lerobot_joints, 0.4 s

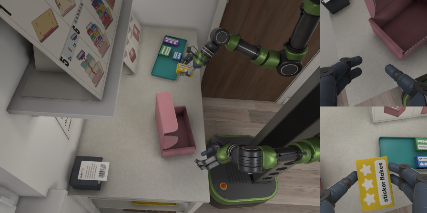R joints 17 -17 124 36 -79 76, 470 -288 955, 52 -25 -82, -27 -96 12, 50, tips 0 -34 145, 12 33 146, -12 33 147. L joints 8 -17 118 38 -95 35, 451 175 915, 63 -12 -77, -54 -78 -32, 41, tips 0 29 146, 12 -28 147, -12 -29 147. Torso joints 709. Base. Camera 711 508 1823, -10 -55 -83, -99 8 7
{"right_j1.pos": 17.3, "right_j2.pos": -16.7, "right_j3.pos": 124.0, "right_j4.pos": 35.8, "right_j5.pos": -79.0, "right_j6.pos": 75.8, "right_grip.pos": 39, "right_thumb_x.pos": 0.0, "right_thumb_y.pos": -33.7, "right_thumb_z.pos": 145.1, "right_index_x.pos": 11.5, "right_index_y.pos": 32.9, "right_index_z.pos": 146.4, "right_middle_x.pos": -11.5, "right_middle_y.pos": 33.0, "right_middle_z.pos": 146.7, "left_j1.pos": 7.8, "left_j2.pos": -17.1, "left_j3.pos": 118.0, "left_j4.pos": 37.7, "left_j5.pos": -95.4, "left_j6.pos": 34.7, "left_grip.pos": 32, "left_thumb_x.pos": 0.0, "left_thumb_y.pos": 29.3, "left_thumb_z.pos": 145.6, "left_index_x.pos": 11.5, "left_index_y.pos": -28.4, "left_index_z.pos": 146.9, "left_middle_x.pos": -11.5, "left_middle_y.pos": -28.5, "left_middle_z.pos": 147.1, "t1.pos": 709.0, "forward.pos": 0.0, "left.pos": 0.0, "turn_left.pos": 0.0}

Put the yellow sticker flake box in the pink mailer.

{"right_j1.pos": -2.4, "right_j2.pos": -17.6, "right_j3.pos": 125.1, "right_j4.pos": 30.5, "right_j5.pos": -71.9, "right_j6.pos": 74.3, "right_grip.pos": 28, "right_thumb_x.pos": 0.0, "right_thumb_y.pos": -24.2, "right_thumb_z.pos": 143.6, "right_index_x.pos": 11.5, "right_index_y.pos": 25.1, "right_index_z.pos": 145.4, "right_middle_x.pos": -11.5, "right_middle_y.pos": 24.6, "right_middle_z.pos": 145.4, "left_j1.pos": 7.8, "left_j2.pos": -17.1, "left_j3.pos": 118.0, "left_j4.pos": 37.7, "left_j5.pos": -95.4, "left_j6.pos": 34.7, "left_grip.pos": 32, "left_thumb_x.pos": 0.0, "left_thumb_y.pos": 29.5, "left_thumb_z.pos": 145.6, "left_index_x.pos": 11.5, "left_index_y.pos": -28.2, "left_index_z.pos": 147.1, "left_middle_x.pos": -11.5, "left_middle_y.pos": -28.6, "left_middle_z.pos": 147.0, "t1.pos": 709.0, "forward.pos": -0.1, "left.pos": 0.0, "turn_left.pos": 0.0}
